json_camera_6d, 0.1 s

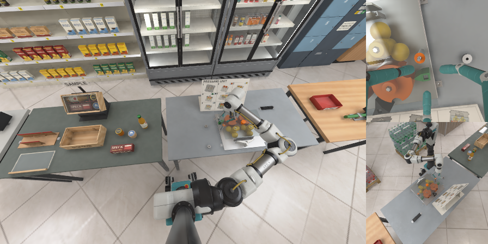R 331 -22 998, 2 48 87, -82 -50 29, 51, tips 0 -32 199, 27 16 199, -28 16 200. Base. Camera 1014, -1 -48 -87
{"arm": {"position": [0.331, -0.022, 0.998], "rotation": [-0.578, 0.720, -0.384, -0.816, -0.498, 0.295], "gripper": 0.051, "thumb": [0.000, -0.032, 0.199], "index": [0.027, 0.016, 0.199], "middle": [-0.028, 0.016, 0.200]}, "base": [0.000, 0.000, 0.000]}

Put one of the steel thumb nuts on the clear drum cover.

{"arm": {"position": [0.290, -0.020, 1.007], "rotation": [-0.188, 0.862, -0.471, -0.982, -0.160, 0.099], "gripper": 0.051, "thumb": [0.000, -0.032, 0.200], "index": [0.027, 0.017, 0.199], "middle": [-0.028, 0.017, 0.200]}, "base": [0.000, 0.000, 0.000]}
